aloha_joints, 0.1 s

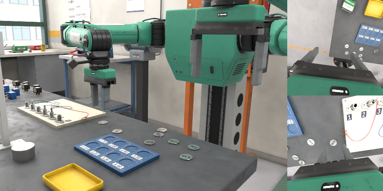R joints 90 35 -92 108 89 -88 73, 541 -113 65, 0 0 -100, 0 -100 0, 46. L joints 84 51 -60 94 88 -115 42, 602 344 223, 0 0 -100, 0 -100 0, 110. Torso joints 584. Camera 1060 563 298, -71 -66 -23, -68 73 1
[1.465, 0.892, -1.047, 1.644, 1.531, -2.014, 0.727, 1.00, 1.565, 0.606, -1.613, 1.879, 1.552, -1.531, 1.273, 0.42, 0.584]

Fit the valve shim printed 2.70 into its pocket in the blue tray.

[1.465, 0.892, -1.047, 1.645, 1.531, -2.014, 0.727, 1.00, 1.523, 0.591, -1.632, 1.874, 1.505, -1.498, 1.285, 0.42, 0.584]
